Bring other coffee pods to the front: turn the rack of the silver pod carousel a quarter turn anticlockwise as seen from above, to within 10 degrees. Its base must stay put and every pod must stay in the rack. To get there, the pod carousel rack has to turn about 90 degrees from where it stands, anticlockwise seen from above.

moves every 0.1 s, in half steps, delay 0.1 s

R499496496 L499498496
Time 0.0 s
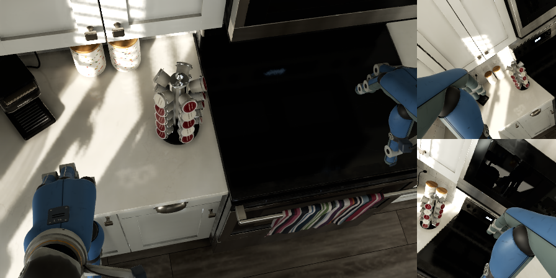C566 R615754378500600500480500598153t526483696i537667699m507668700r478668694e682709257 L456743311500600500520500402154t526517696i537333698m507332700r478331694e415718188

Li499500500m500503500
Li496500500m500531498r500517502
Li493500499m501569477r500566490
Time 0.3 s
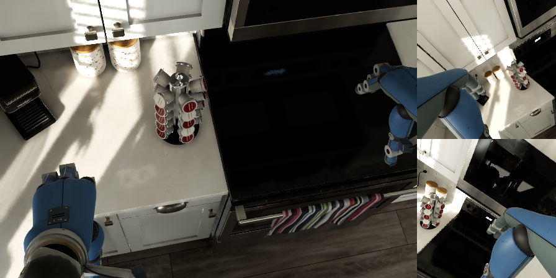C566 R615754378500600500480500598153t526483696i537667699m507668700r478668694e682709257 L456743310500600500520500402154t526517696i537333698m507333700r478331694e415718188

Li492500499m503584440r502593454
R499498496 Li494500499m503559434r504576417
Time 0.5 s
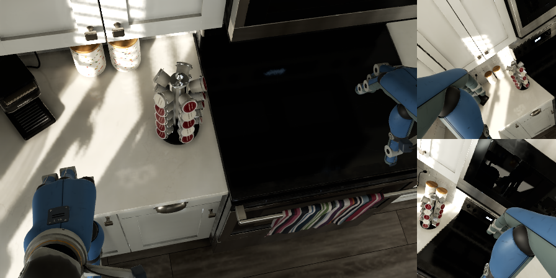C566 R615754378500600500480500598153t526483696i537667699m507668700r478668694e682709257 L456743310500600500520500402139t526517696i533334698m507371694r478360695e415718188

Li497500500m502524455r504533428
Lm501506483
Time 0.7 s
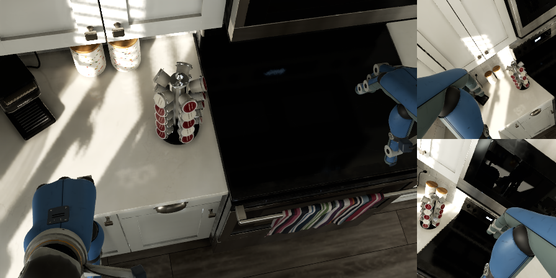C566 R615754378500600500480500598153t526483696i537667699m507668700r478668694e682709257 L456743310500600500520500402113t527517696i528333698m510424643r480430644e416718188

Lm501502490r500500490
Lt500499500m500500493
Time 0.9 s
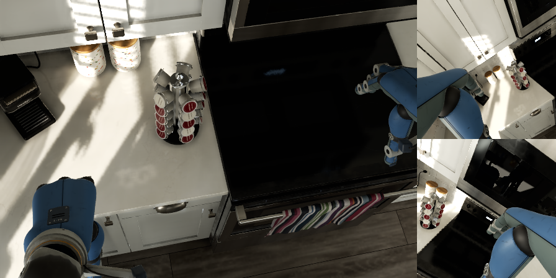C566 R615754378500600500480500598153t526483696i537667699m507668700r478668694e682709257 L456743310500600500520500402110t527518696i527333697m510430627r482435609e416718188

L501502504501502501500t500491502i499508502e498508518
L507508513505506506500t500486502i499511502e491518528
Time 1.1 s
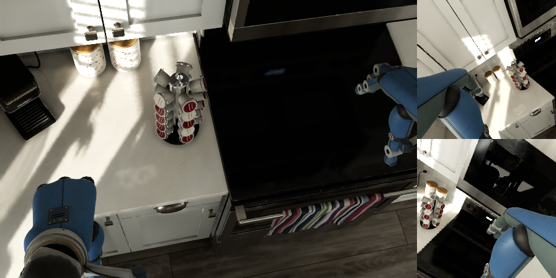C566 R615754378500600500480500598153t526483696i537667699m507668700r478668694e682709257 L456743311500600500520500402110t527518696i527333698m511430621r482435607e415718188

L514518530511514509500t500486501i500510501m500500499e487526536
L522528547516522515500t500492500i500512500e486526538
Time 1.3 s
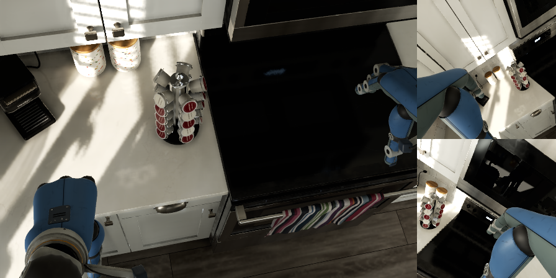C566 R615754378500600500480500598153t526483696i537667699m507668700r478668694e682709257 L457743311499600501519501402099t526510698i526341700m510430620r481436607e415719189

L529538563521528519500i500512500
L533542573523532522500i500512500
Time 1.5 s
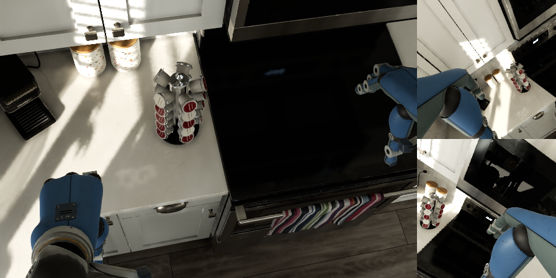C566 R615754378500600500480500598153t526483696i537667699m507668700r478668694e682710257 L458745315496600504514505401087t526502700i527348700m510430620r481436607e414721191

L536546576527534524500t500496498i500512500
L537548578527536524500t500490500i500512500
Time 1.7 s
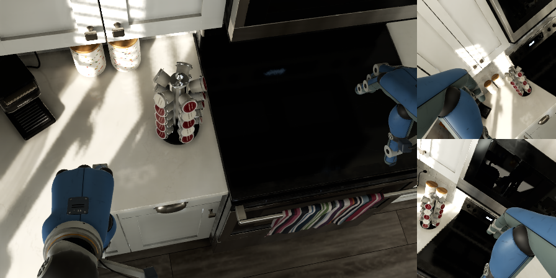C566 R615754378500600500480500598153t526483696i537667699m507668700r478668694e682709257 L460749321490599511505511401082t526501698i526357700m510430620r481436607e413722194

L537548578529536522500t500488500i500512500
L535550579527536524500t500488500i500512500
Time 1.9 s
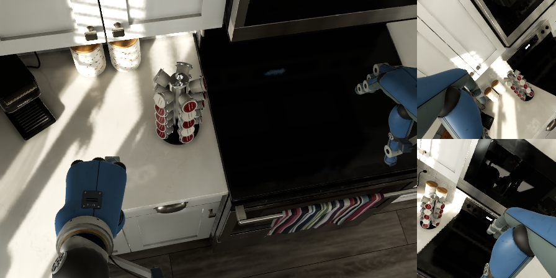C566 R615754378500600500480500598153t526483696i537667699m507668700r478668694e682709257 L463752328485597518495518402073t527496698i526365700m510430620r481436607e412724196

L534550580529536522500t500489500i500512500
L534550580529536522500t500489500i500512500e493526537
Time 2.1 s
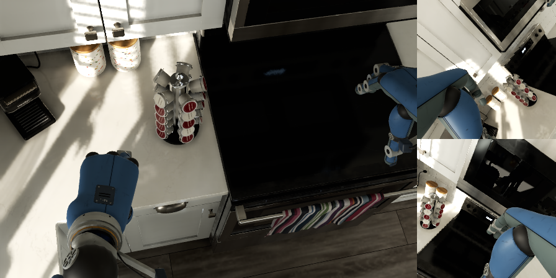C566 R615754378500600500480500598153t526483696i537667699m507668700r478668694e682709257 L465756335480594527484524404062t527489698i526373700m510430620r481436607e412726198

L533552579529538522500t500489500i500505500e493528537
L533550579529538522500t500490500i500504500e494530541
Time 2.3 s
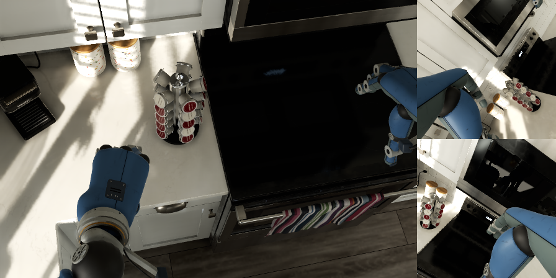C566 R615754378500600500480500598153t526483696i537667699m507668700r478668694e682709257 L468760342477591535474529408051t527482698i527380700m510430619r481436607e411728201

L533552579529538522500t500490500e493538548
L533552579529536522500t500501500
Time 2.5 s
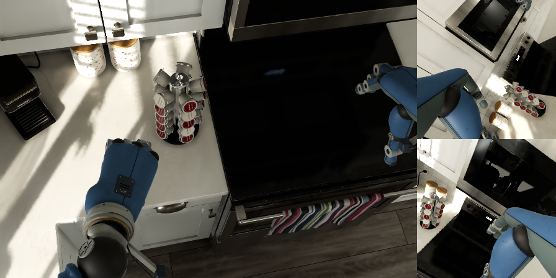C566 R615754378500600500480500598153t526483696i537667699m507668700r478668694e682709257 L471764349475586544462533413043t527475698i527382700m510430619r481436607e411729203

L531552578530536524500t500493499i501511499m500500498r500500497
L530554579530536524500t500495500i500502500m500500501r500500499
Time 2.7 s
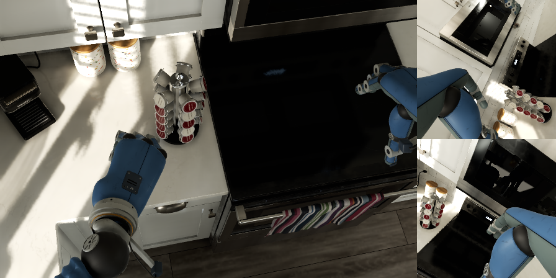C566 R615754378500600500480500598153t526483696i537667699m507668700r478668694e683709257 L473767357474581552452536420039t527471698i527383700m510430619r481436607e410732206

L530554579530538524500t500489499i500506499m500500499r500500499
L530554582527538524500t500498500i499496500m500500502r500500502e515524560
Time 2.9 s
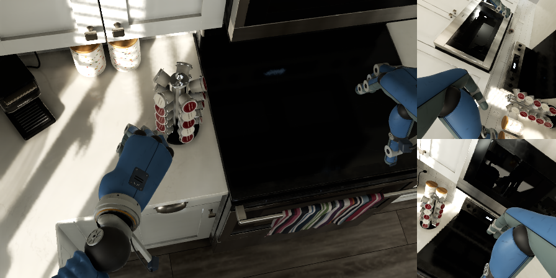C566 R615754378500600500480500598153t526483696i537667699m507668700r478668694e683709257 L476771364474575561442538428033t527468698i528388699m510430618r481436605e410735210

L528552580527538524500e523514560
L527550582527536524500r500500501e527516565
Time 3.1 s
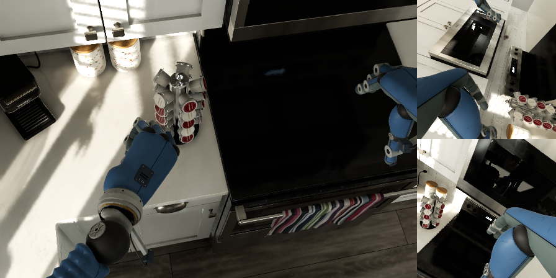C566 R615754378500600500480500598153t526483696i537667699m507668700r478668694e683709257 L479775371476569568433539437029t527464697i527388699m511430619r481436605e410737214

L528552580527536524500e523534574
L525554580529536525500e516558581
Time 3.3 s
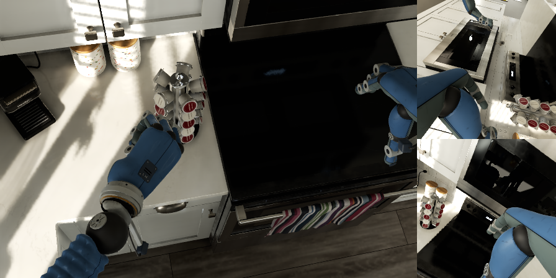C566 R615754378500600500480500598153t526483696i537667699m507668700r478668694e683709257 L481779378479562575424538447032t527465698i527385699m511430620r481436607e413737218

L525554583529536525500e512576587
L523556583529536525500
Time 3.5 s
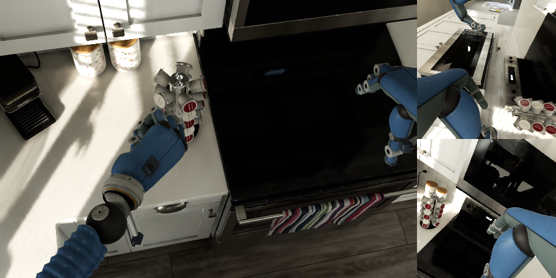C566 R615754378500600500480500598153t526483696i537667699m507668700r478668694e683709257 L484782385482555581417536457032t527466698i527385700m511430620r481436607e414739223

L524556584527536524500
L523556583527536524500e512628595
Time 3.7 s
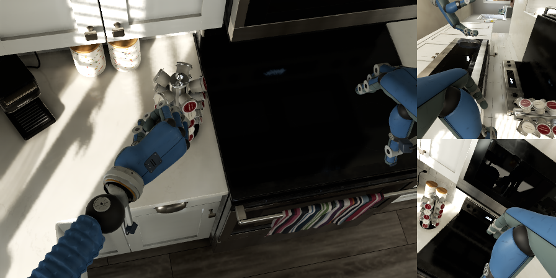C566 R615754378500600500480500598153t526483696i537667699m507668700r478668694e683709257 L486786392487548587411533468032t527466698i527385700m511430620r481436607e415745229

L521554584527536524500e521638598
L521554584529536525500e530648600
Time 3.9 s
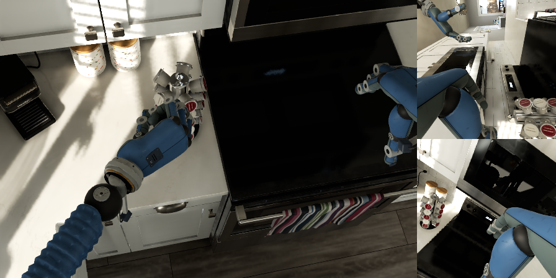C566 R615754378500600500480500598153t526483696i537667699m507668700r478668694e683709257 L489790399492541591407529479032t527466698i527385700m511430620r481436607e416752235

L518556587529536525500e546652602
L514558588529534525500
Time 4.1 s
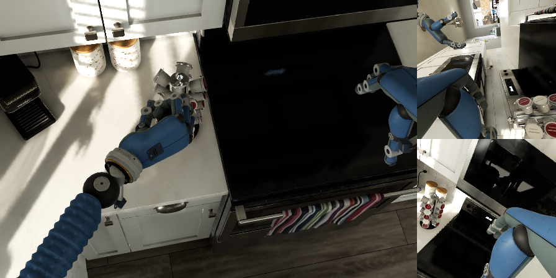C566 R615754378500600500480500598153t526483696i537667699m507668700r478668694e683709257 L492794406499535594403523491032t527466698i527385700m511430620r481436607e417762242

L510554581526532522500
L507548570523526516500
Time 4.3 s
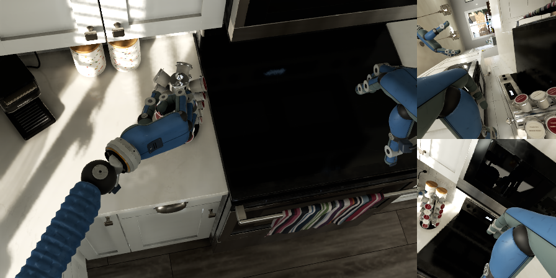C566 R615754378500600500480500598153t526483696i537667699m507668700r478668694e683709256 L494798414507528596401516502032t527466698i527385700m511430620r481436607e421772249

L507536551518520513500
L506524533514512509500
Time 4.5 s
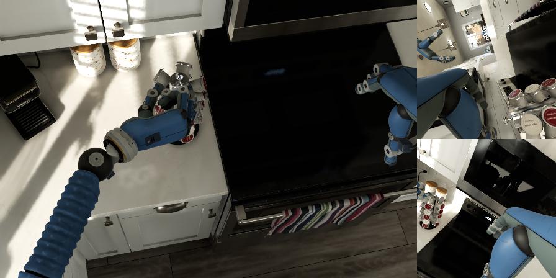C566 R615754378500600500480500598153t526483696i537667699m507668700r478668694e683709256 L495802420514522596401510512032t527466698i527385700m511430620r481436607e426780256

L504512519
hold
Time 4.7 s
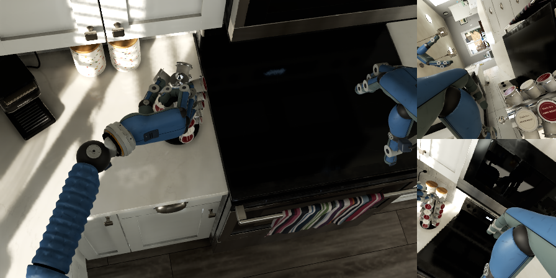C566 R615754378500600500480500598153t526483696i537667699m507668700r478668694e683709256 L496804424519519596402507518032t527466698i527385700m511430620r481436607e431784260

hold
hold
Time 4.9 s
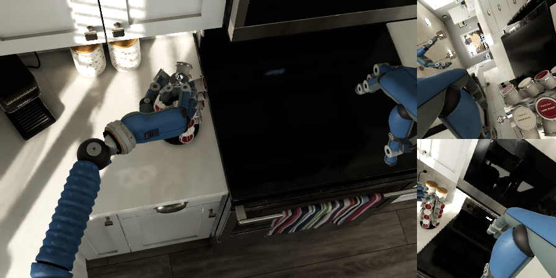C566 R615754378500600500480500598153t526483696i537667699m507668700r478668694e683709256 L496805425520517597402506519032t527466698i527385700m511430620r481436607e432785261

hold
hold
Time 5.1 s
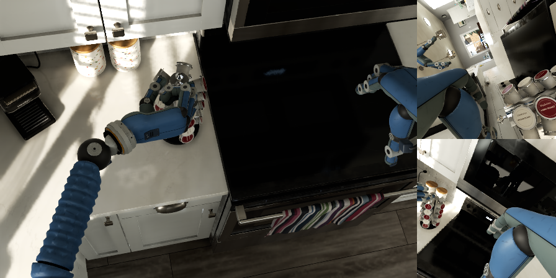C566 R615754378500600500480500598153t526483696i537667699m507668700r478668694e683709256 L496805425519517597402505518032t527466698i527385700m511430620r481436607e433785261

L499496496
L497494494
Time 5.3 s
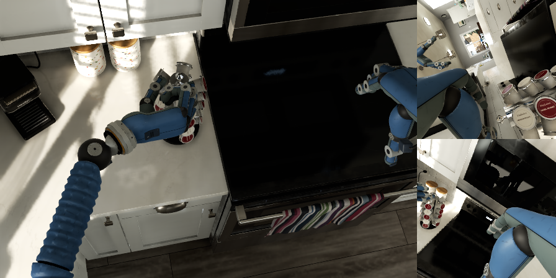C566 R615754378500600500480500598153t526483696i537667699m507668700r478668694e683709256 L496805426519517597402505518032t527466698i527385700m511430620r481436607e433785261

L497492491
L496492493
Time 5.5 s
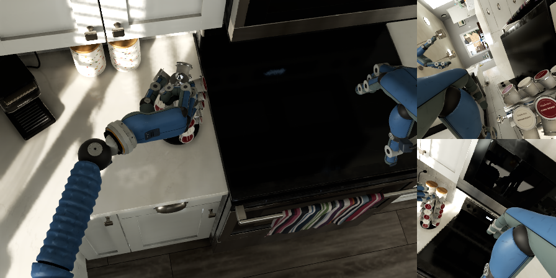C566 R615754378500600500480500598153t526483696i537667699m507668700r478668694e683709256 L496805425519517597402505518032t527466698i527385700m511430620r481436607e433785261

hold
hold
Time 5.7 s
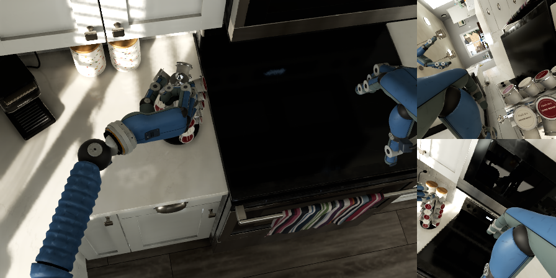C566 R615754378500600500480500598153t526483696i537667699m507668700r478668694e683709256 L496804425519517597402505518032t527466698i527385700m511430620r481436607e432785260

L499496496
hold
hold
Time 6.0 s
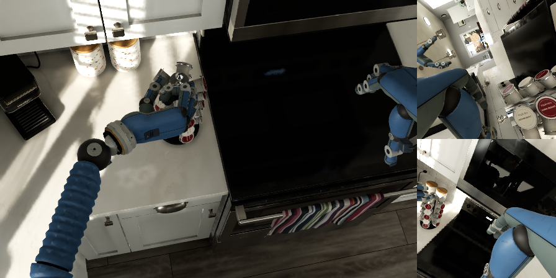C566 R615754378500600500480500598153t526483696i537667699m507668700r478668694e683709256 L496804425519517597402505518032t527466698i527385700m511430620r481436607e432785261

L500504503t500495500i500504500
L500512511
